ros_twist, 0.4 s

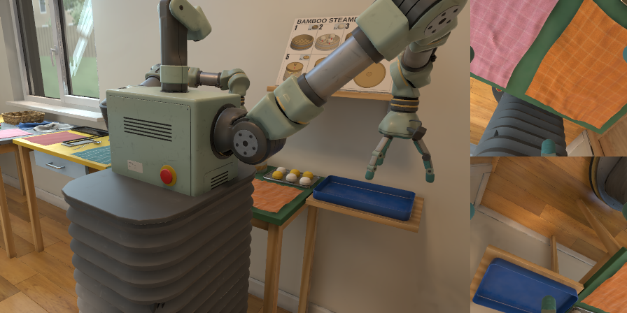R 308 -469 237, 0 1 -100, 0 100 1, 142, tips 0 -82 147, 71 41 147, -71 41 147. L 498 113 182, 0 1 -100, 87 -50 0, 142, tips 0 82 147, 71 -41 147, -71 -41 147. Base. Camera -554 -536 484, 82 50 -28, 53 -85 3

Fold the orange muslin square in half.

right_twist: {linear: {x: 0.002, y: 0.007, z: 0.003}, angular: {x: -0.01, y: 0.00, z: 0.00}}
right_gripper: {position: 0.142}
right_thumb: {thumb_x: 0.000, thumb_y: 0.000, thumb_z: 0.000}
right_index: {index_x: 0.000, index_y: 0.000, index_z: 0.000}
right_middle: {middle_x: 0.000, middle_y: 0.000, middle_z: 0.000}
left_twist: {linear: {x: 0.001, y: 0.007, z: -0.002}, angular: {x: -0.01, y: 0.00, z: 0.00}}
left_gripper: {position: 0.142}
left_thumb: {thumb_x: 0.000, thumb_y: 0.000, thumb_z: 0.000}
left_index: {index_x: 0.000, index_y: 0.000, index_z: 0.000}
left_middle: {middle_x: 0.000, middle_y: 0.000, middle_z: 0.000}
cmd_vel: {linear: {x: -0.005, y: -0.031}, angular: {z: -0.045}}
